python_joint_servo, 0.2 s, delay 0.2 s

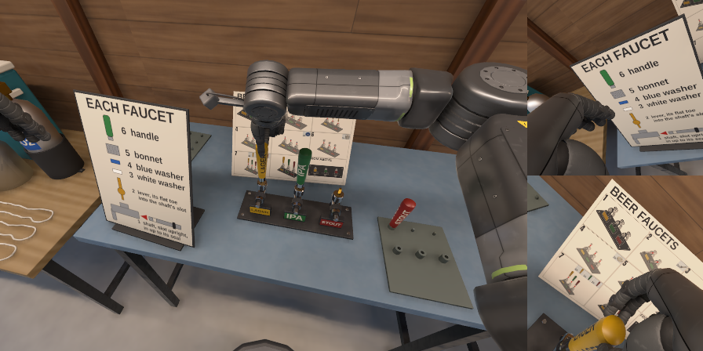R joints 100 28 -94 101 62 -86 88, 519 -82 260, 0 1 -100, 97 -23 0, 25, tips 15 28 124, 24 68 125, 6 67 124, -10 43 56, -22 42 51. L joints 88 61 -36 127 86 -115 57, 341 271 423, 0 0 -100, -100 0 0, 96, tips 15 12 123, 21 -106 124, 4 -106 125, -13 -107 122, -28 -104 102. Torso joints 386. Base. Head -9 45. Camera 71 -12 620, 69 -11 -71, -16 -99 0
right.servo_j([1.751, 0.483, -1.647, 1.762, 1.084, -1.508, 1.535])
right.gripper.move(0.025)
right.move_thumb(0.015, 0.028, 0.124)
right.move_index(0.024, 0.068, 0.125)
right.move_middle(0.006, 0.067, 0.124)
right.move_ring(-0.010, 0.043, 0.056)
right.move_little(-0.022, 0.042, 0.051)
left.servo_j([1.538, 1.068, -0.636, 2.224, 1.507, -2.004, 0.997])
left.gripper.move(0.096)
left.move_thumb(0.015, 0.012, 0.123)
left.move_index(0.021, -0.106, 0.124)
left.move_middle(0.004, -0.106, 0.125)
left.move_ring(-0.013, -0.107, 0.122)
left.move_little(-0.028, -0.104, 0.102)
torso.move(0.386)
base.move(0.000, 0.000, 0.000)
head.move(-0.163, 0.794)

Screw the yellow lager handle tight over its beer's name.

right.servo_j([1.768, 0.415, -1.668, 1.710, 1.107, -1.628, 1.711])
right.gripper.move(0.009)
right.move_thumb(0.018, 0.048, 0.118)
right.move_index(0.022, 0.056, 0.122)
right.move_middle(0.006, 0.057, 0.121)
right.move_ring(-0.010, 0.042, 0.056)
right.move_little(-0.022, 0.042, 0.052)
left.servo_j([1.544, 1.063, -0.637, 2.221, 1.508, -2.009, 0.998])
torso.move(0.384)
